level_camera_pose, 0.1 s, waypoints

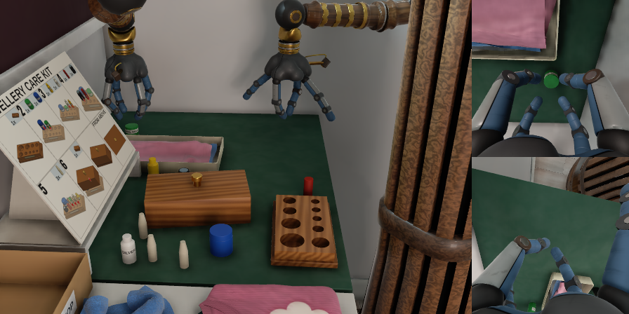R 144 552 1429, 0 100 0, -61 0 -79, 10, tips 0 -15 179, 146 0 157, 0 15 179, -146 0 157. L -323 561 1470, 0 100 0, -74 0 -67, 57, tips 0 38 179, 38 0 179, 0 -39 179, -39 0 179. Base. Camera 652, 0 44 90, 100 1 0
R536638607500600500439500421010t500500500i500500500m500500500r500500500 L419640618500600500426500433057t500500500i500500500m500500500r500500500 B500500500

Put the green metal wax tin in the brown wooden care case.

R536638607500600500440500420010t500499501 L419641618500600500426500433057m500500499
